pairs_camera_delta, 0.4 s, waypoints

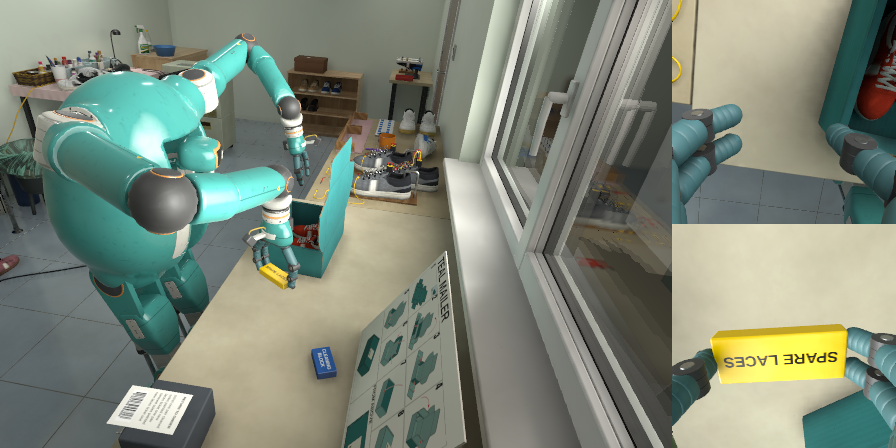R -141 114 974, -6 87 49, -73 -37 57, 84, tips 0 -53 145, 12 48 147, -12 48 147. L -114 -161 1400, 14 87 48, -7 49 -87, 58, tips 0 38 145, 12 -37 146, -12 -38 146. Base. Camera 1476, 6 -87 -49

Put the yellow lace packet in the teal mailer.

R: position x=+13 y=-85 z=+119 rotation rx=+1.5 ry=-17.7 rz=-10.4 grip=-15 thumb thumb_x=+0 thumb_y=+10 thumb_z=+0 index index_x=+0 index_y=-9 index_z=+0 middle middle_x=+0 middle_y=-8 middle_z=+0 | L: position x=+0 y=+0 z=+0 grip=-1 thumb thumb_x=+0 thumb_y=+0 thumb_z=+0 index index_x=+0 index_y=+0 index_z=+0 middle middle_x=+0 middle_y=+0 middle_z=+0
